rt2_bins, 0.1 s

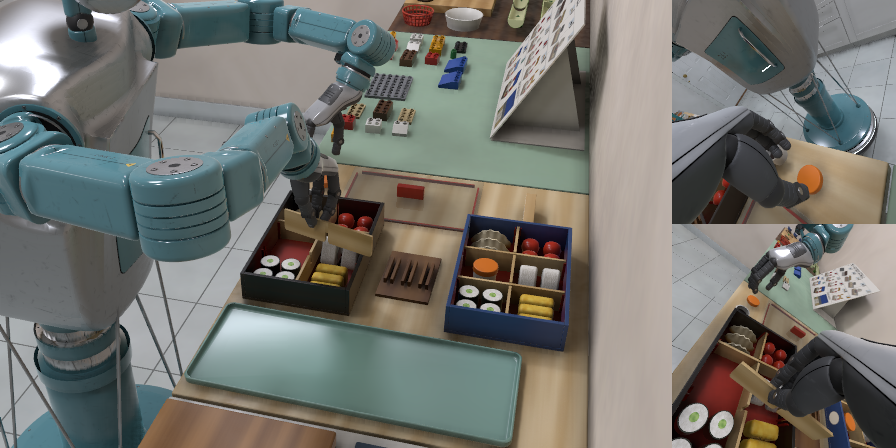R 446 -41 910, 1 0 -100, 49 87 0, 0, tips 15 38 124, 21 52 126, 4 54 125. L 435 239 867, 0 0 -100, 72 70 -1, 48, tips 15 -15 125, 21 -79 126, 4 -78 125. Base. Camera 550 -1079 1590, -6 83 -55, 100 6 -1

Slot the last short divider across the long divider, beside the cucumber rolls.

0 121 128 128 128 128 144 255 128 128 128 128 128 128 128 128 128 128 128 128 128 128 128 127 128 128 128 128 128 128 128 128 128 128 128 128
